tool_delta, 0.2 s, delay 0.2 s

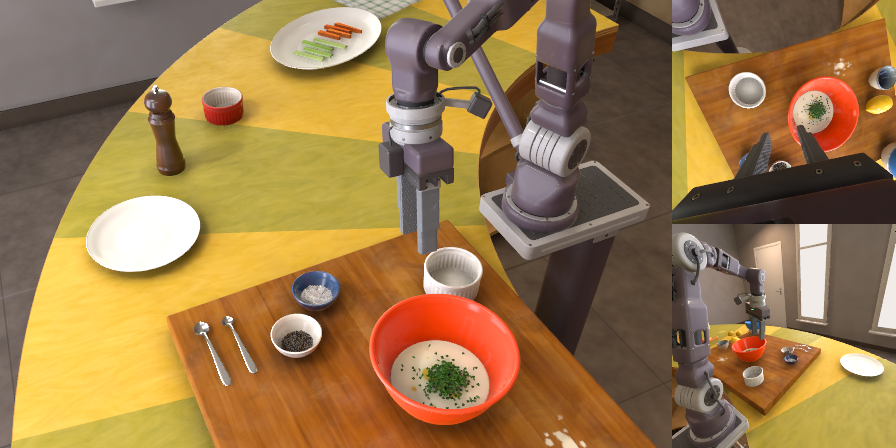R 103 628 686, 7 98 -18, 34 -19 -92, 45. Camera 1771, -1 66 75, 100 1 0

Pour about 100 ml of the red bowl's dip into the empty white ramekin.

R490509552489499504500
